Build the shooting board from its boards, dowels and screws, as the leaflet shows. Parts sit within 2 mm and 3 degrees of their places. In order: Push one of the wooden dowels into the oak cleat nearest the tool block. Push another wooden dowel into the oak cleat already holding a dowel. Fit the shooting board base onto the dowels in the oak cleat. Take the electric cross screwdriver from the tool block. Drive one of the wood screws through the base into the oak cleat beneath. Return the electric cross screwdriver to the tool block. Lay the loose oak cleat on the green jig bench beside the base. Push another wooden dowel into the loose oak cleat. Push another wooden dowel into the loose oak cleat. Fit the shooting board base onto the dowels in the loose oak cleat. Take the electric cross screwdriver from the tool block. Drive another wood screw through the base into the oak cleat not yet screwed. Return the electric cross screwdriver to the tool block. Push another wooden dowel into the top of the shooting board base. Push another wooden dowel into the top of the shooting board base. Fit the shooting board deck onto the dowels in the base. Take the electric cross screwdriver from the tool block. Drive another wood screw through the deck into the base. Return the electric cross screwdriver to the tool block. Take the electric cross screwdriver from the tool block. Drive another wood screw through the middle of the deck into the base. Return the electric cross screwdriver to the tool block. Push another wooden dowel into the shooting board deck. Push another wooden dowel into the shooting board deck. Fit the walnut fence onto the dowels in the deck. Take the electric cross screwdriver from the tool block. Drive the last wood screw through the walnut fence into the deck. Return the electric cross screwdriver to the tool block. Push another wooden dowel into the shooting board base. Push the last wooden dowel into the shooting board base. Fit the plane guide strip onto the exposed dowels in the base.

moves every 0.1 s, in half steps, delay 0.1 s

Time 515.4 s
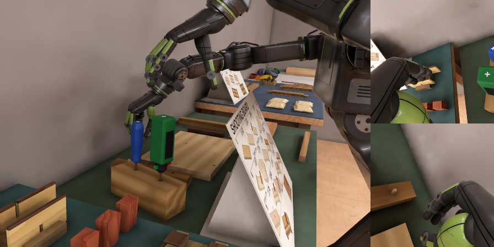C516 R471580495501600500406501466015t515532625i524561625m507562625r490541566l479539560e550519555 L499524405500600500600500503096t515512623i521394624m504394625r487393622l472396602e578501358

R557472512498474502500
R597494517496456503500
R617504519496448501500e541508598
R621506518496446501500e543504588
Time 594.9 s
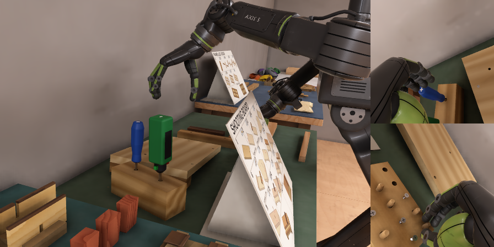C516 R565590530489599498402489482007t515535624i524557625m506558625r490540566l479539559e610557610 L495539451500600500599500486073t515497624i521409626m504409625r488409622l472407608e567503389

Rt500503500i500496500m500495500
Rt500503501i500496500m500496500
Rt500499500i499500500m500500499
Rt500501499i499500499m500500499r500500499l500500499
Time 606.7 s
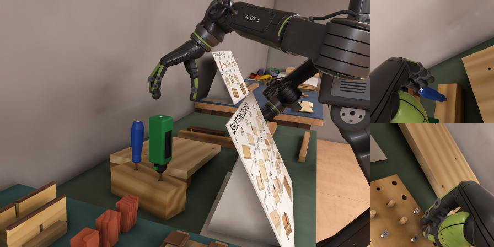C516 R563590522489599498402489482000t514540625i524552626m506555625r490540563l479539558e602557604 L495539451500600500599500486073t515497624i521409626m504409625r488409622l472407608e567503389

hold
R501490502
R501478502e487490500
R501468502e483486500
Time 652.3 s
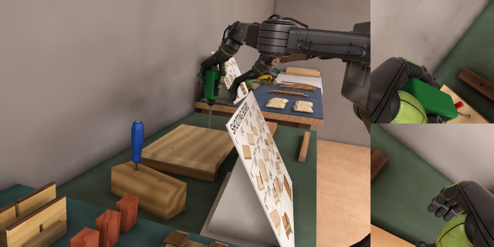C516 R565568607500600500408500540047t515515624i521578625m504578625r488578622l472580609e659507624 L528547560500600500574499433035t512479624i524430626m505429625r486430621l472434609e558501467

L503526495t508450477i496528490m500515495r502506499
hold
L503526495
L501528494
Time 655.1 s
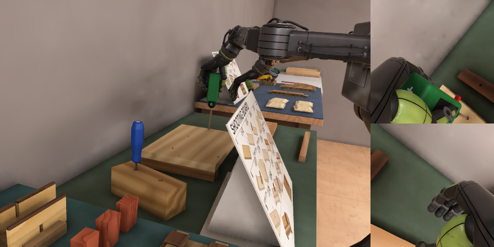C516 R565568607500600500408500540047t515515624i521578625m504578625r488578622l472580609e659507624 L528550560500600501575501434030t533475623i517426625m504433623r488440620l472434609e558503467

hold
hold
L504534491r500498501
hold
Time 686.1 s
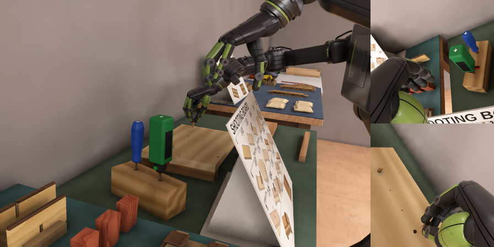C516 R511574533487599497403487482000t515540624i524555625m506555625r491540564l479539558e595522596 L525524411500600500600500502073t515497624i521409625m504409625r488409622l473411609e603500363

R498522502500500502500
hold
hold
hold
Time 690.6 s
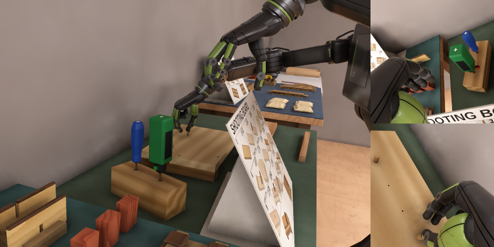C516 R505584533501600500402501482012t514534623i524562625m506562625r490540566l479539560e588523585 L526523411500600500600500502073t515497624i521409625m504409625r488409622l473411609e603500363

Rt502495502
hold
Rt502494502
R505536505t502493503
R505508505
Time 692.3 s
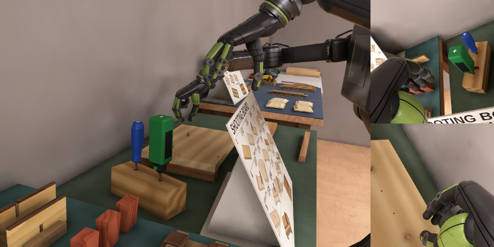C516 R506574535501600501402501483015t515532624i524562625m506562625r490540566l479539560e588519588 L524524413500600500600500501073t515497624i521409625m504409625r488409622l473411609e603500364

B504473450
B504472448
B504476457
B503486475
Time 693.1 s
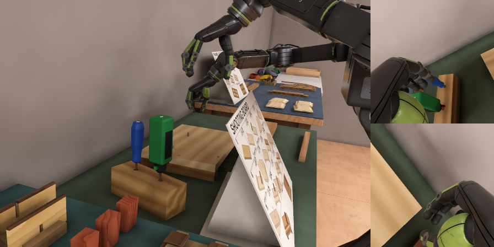C516 R517574572501600500400501499015t515532624i524562625m506562625r490540566l479539560e607519611 L514524448500600500599500484073t515497624i521409625m504409625r488409622l473411609e584500388

hold
hold
hold
hold
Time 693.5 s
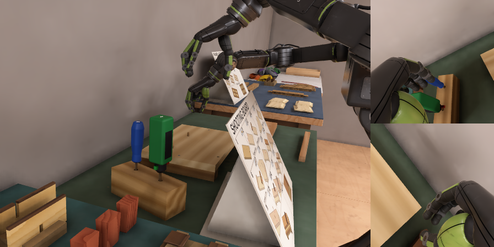C516 R517575573501600500400501500015t515532624i524562625m506562625r490540566l479539560e608519611 L514523450500600500599500484073t515497624i521409625m504409625r488409622l473411609e583500388

hold
hold
R503484503 L505476507t500511500i500489500m500488500r500489500l499488495
R507470508497504499500 L507460519500496500500t500515499i500485499m500484500r500484500
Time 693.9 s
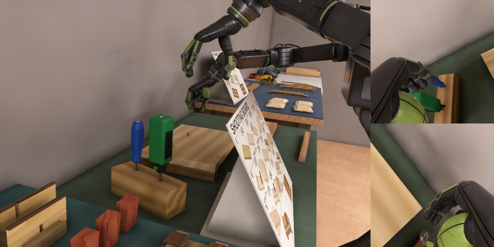C516 R517574572502600500400502499015t515532624i524562625m506562625r490540566l479539560e607519611 L514523449500600500599500484074t515498624i521408626m504409625r488408622l473410609e583500388

R527470524492518497500 L520476557501482497500
R550480541488532492500 L535506596503468492500m500495500l500494497
R563494552485540489500 L541522617505464491500r500499500l500496498
R568504557483544489500 L543528621505462491500e415482589
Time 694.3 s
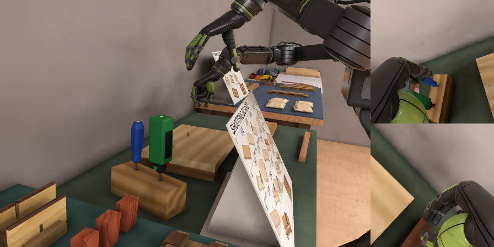C516 R525569580506600492402507519015t515532624i524562625m506562625r490540566l479539560e614517618 L520521467504600503600496503096t515512623i521395625m504393625r488393622l472397603e569498398

R569508557482546488500 L542528619505462491500
R571508556482546488500e552498535 L541526617505462491500e425474611
R569506557482546488500e554494535 L541528617505462490500e436456617
R569506557482546488500 L542528619505462491500e453438626
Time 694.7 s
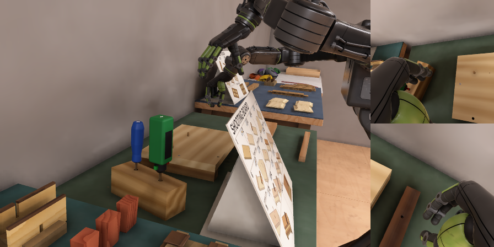C516 R538571590509597478413518546015t515532624i524562625m506562625r490540566l479539560e623518624 L527527489508599507596490527096t515512623i521395625m504394625r488393622l472396602e557494415

R571508556482544488500 L541528617505462491500e470428628
R571508556482544488500 L543528616505462491500e486424634
R571508556482544488500 L543526614505462491500e494446638
R571508556482546488500 L542530612505462491500e496484637
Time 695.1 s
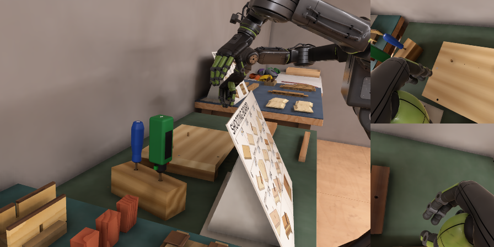C516 R553573602507593463435533569015t515532624i524562625m506562625r490540566l479539560e636517631 L536534516511599513584484552096t515512623i521395625m504394625r488393622l472396602e550479442

R570508552484546487500 L543542605505464491500e498518627
R570508552484546487500 L548556600506466493500e504534619
R570508552482544488500 L552570585506470493500
R570506552483544489500 L554582571504472494500
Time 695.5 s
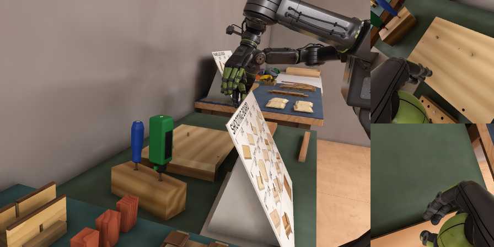C516 R569575615499586448469549581015t515532624i524562625m506562625r490540566l479539560e653516635 L547546541512597520564477573096t515512623i521395625m504394625r488393622l472396602e550483475

R572506551485544489500 L555590564504474494500
R572506551484544487500 L554590562505476496500e517580577
R570508552482546488500 L554590562507476495500e521608569
R569508550483544489500 L554590562506476493500e531616563
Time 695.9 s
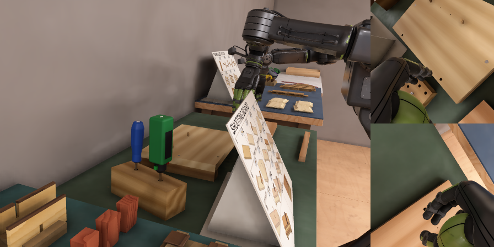C516 R582577625489580441497559581015t515532624i524562625m506562625r490540566l479539560e664514636 L557564554512596524550473582096t515512623i521395625m504394625r488393622l472396602e552494489

R566506547485540489500 L550586558504478494500e541602561
R557506540487536490500 L543574550503480497500e546590553
R537514524491524493500 L529558531504486499500e537574533
R518514508497510497500 L517536515e523542515
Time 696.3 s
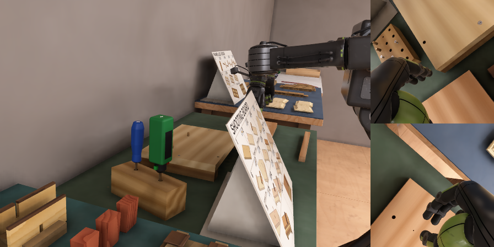C516 R595579635477574437525567570015t515532624i524562625m506562625r490540566l479539560e675511636 L568583567511595528534470589096t515512623i521395625m504394625r488393622l472396602e562520502

R506510500 L505520502
hold
hold
R501498497
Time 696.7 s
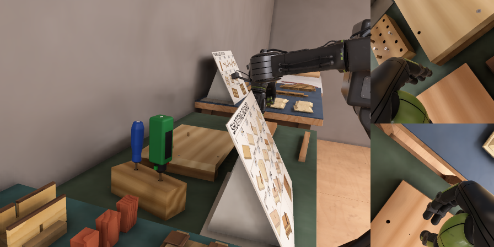C516 R596581636476574438526567570015t515532624i524562625m506562625r490540566l479539560e675511636 L568586567511595529534469589096t515512623i521395625m504394625r488393622l472396602e563523503

L502496499500498500500
hold
R499498496 L501498497
R498496494
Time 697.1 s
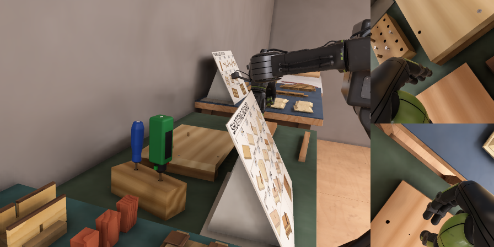C516 R596581636477574437526567570015t515532624i524562625m506562625r490540566l479539560e675511636 L568586568511595529533469589096t515512623i521395625m504394625r488393622l472396602e563522503

R500496494
hold
hold
hold
Rt500499500i500502501
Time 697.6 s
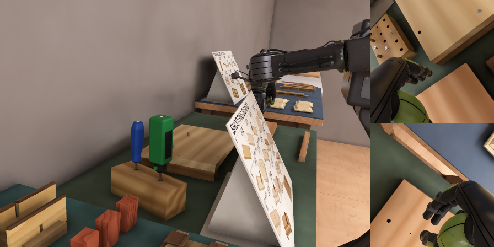C516 R595581635477574438526567570015t515532624i524562625m506562625r490540566l479539560e675511636 L568586568511595529533469589096t515512623i521395625m504394625r488393622l472396602e563522503

Rt500490502i500513503m500507502r500499505l500499501
Rt500474502i499528502m500522503r499501525l501497513
Rt500463499i498533499m499530502r497527550l499509537
Rt500467496i497529496m498530499r497560547l493542546
Rm498523497r499559526l491562528
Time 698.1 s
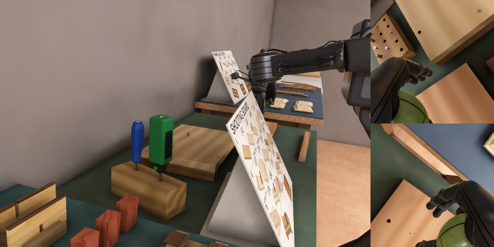C516 R595581635477574438526567570063t515508627i523589628m506582628r489543596l480536578e675511636 L568586568511595529533469589096t515512623i521395625m504394625r488393622l472396602e563522503

Rm499514497r500534505l495550505
Rr500514498l499526493
Ri500501500r500508499l500510495
hold
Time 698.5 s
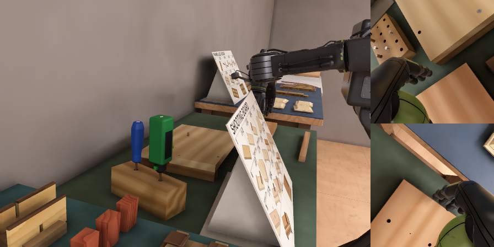C516 R595581635477574438526567570096t515488623i521605624m504606625r487603622l472601604e675511636 L568586568511595529533469589096t515512623i521395625m504394625r488393622l472396602e563522503

hold
hold
hold
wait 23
R499516498 L499516503
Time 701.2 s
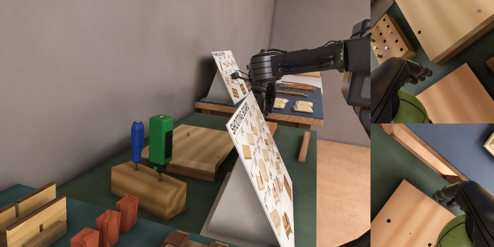C516 R595581635477574438526567570096t515488622i521606624m504606625r488607622l471604602e675511636 L568586568511595529533469589096t515512623i521395625m504394625r488393622l472396602e563522503

R496536500 L498536507
R495546498 L499544509e522532513
R498540494 L501540508e523536508
R498524490 L505524507502502499500e518526508
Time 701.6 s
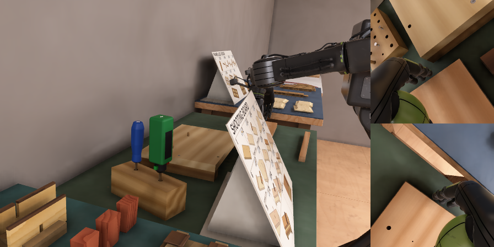C516 R594589635477574437526567570096t515488622i521606624m504606625r488607622l471604602e673513636 L568594569511595528533470589096t515512623i521395625m504394625r488393622l472396602e566526504

R497504486 L507506506e513508510
R494496479498500501500 L510496509
R489496472496498501500 L515494516502502499500
R487498466496496501500i500497501m499497501r500499500 L519494521504502499500
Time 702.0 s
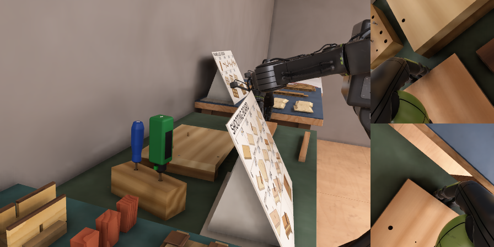C516 R594591633477575438526567570096t515488622i521610623m504611623r488609621l471604602e672514636 L569596571511595528534470589096t515512623i522390623m504390625r488391621l472396602e569529507

R485496461494496502500i500495502m499494502 L520490522506502498500i499505502m500505501r500502500
R486482465i500492503m500491503r500495501 L518476519i499509503m500508501r500505501
R486462471i500488505m500488505r500492502 L515456516i499512505m500511502r500508502
R486432475491500506500t500500501i500485506m500484505r500489503 L506430515504504499500i500516506m500514503r500511503e494456511
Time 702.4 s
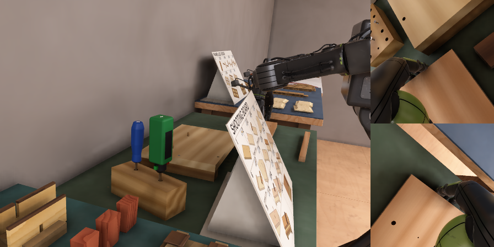C516 R593587631478576438526566571096t515488622i521616620m504618622r487615619l471604602e671514636 L570592573511595528535470589096t515512623i521384620m504384623r487386619l472396602e569528507

R482412475491502506500i500482507m500481505r500487504 L494414513504506499500i500518507m500517503r500512504e489442511
R463412467493504505500i500481507m500479504r501486504 L472414506504506499500i500520507m501518503r500513504
R441428454i500480507m500477504r501486504 L454430497i499521507m501519503r500514504
R425450446491500504500i500479507m500477504r501486504 L444450490505504496500i499522507m501519503r500514504
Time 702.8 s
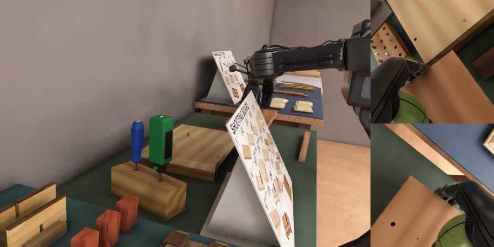C516 R588572630476576440528565571096t515488623i521613621m504614624r487611620l471604602e669512637 L562576571511596527537471588096t515512623i521388621m504387624r487389620l472396602e564518505

R422468444i500478507m500476503r501486504 L449468490i500522507m500520503r500514504
R437478448i500478507m500476503r501486504e445506498 L466478496i500523507m500521503r501515504
R454482454i500478506m500476502e456498498 L484482504i500523507m500521502
R471486460i500478506m500475502r500487503e478502498 L505486513i499524507m501521502r501514503
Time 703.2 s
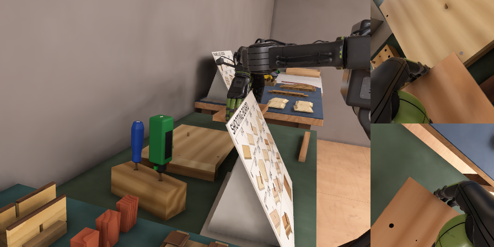C516 R577568626476577440530564571096t515488623i521610623m504611624r488608621l471604602e658512636 L550572566512596527538471588096t515512623i521390623m504390625r488392621l472396602e560515501

Ri500477506m500475502r500487503 Li499524506r500514503
Rm500474502 L521494520i499524506m500521502
Ri499476506r501487503 Li499524506
Ri499475506m500473502 Li499523506m500519501
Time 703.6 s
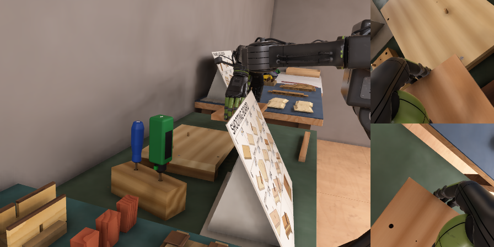C516 R577567627476577441530564571096t515488623i521609623m504610624r487608621l471604602e658512636 L549572566512596526538471588096t515512623i521393624m504393625r487394622l472396602e559514500

R482494460m500472502 L520496518i499524506
R473494448i500474506r501487503 L512496508r501511502
R460494432i500474506m501472502 L500494494
R443494409488496507500i500474506m501471501 L480496471r501510502
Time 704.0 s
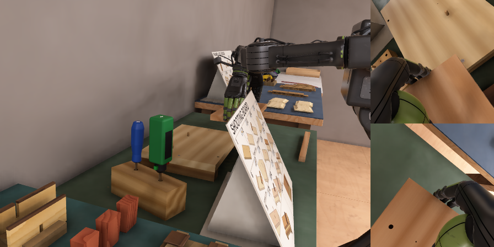C516 R575567625476577441530564571096t515488623i521608623m504609625r487607621l471604602e657512636 L548572564512596526538471588096t515512623i521393624m504394625r487395622l472396602e558515499

R427494391i500473506 L465496454509502496500e471498447
R421496381m500471501 L459498445i499524505e470494445
R420496379488494507500 L457496446507502497500m501519500r501509501
R423494380 L459496450i499525505
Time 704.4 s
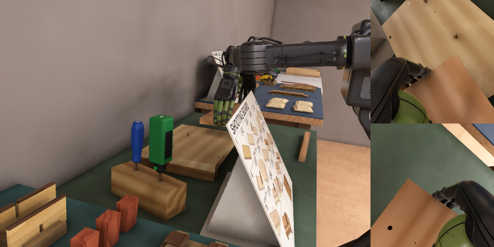C516 R561568608478578441530563572096t515488623i521606624m504607625r488605622l471604602e641515633 L534573546511596526537471588096t515512623i521393624m504394625r488395622l472396602e550514482

R423494380i499475505r500491502 L460494451
R424494377e415512458 L459496450509502496500r500508502
R423494375i499474505r500492502e415510452 L459496450r500507502
R421494376487496510500m500472501e414508445 L458496452m501517501
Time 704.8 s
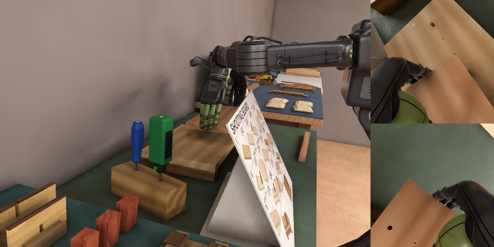C516 R548568592478578441529563572096t515488623i521606624m504607625r487605622l471604602e624516625 L521573529511596527536471589096t515512623i521394624m504394625r488395622l472396602e546514466

R424494377487494510500r501493502e417508440 L458496454i499525505r500507502
R423492375 L457496455507502497500r500506502
R425492375r501493502 L457496455m500517501
R425492375r501494502 L455496457e499492470
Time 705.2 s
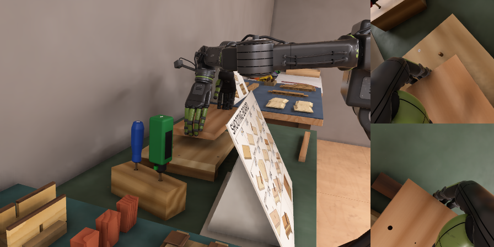C516 R534569575479578441528563572096t515488623i521606624m503607625r487605622l471604602e609517613 L508574512511596526535471589096t515512623i521394624m504394625r487394622l472396602e545513454

R427492374m501472500 L456496459i499524505
R431492379486494508500 L460494464r501506501
R442494390m501471500r501494501 L470498477i499523505r501505501
R459502413 L487508501m500517501
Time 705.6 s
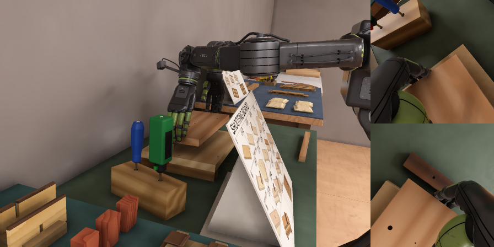C516 R522569559480578441528562573096t515488623i521606624m504607625r488605622l471604602e596516597 L496574497511596527534471589096t515512623i521394624m504394625r488394622l472396602e546512446

R476510434i500473505r501495501 L505516524i499522504r500505501
R489506451 L517510538
Rr500496501
L519494542i499521505r500505501
